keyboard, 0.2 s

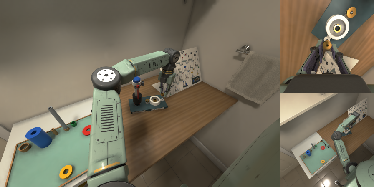R 156 453 549, 0 100 0, -77 0 63, 24. Base. Camera 1342, 0 64 76, 100 0 0

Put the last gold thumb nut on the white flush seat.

> f10 x3
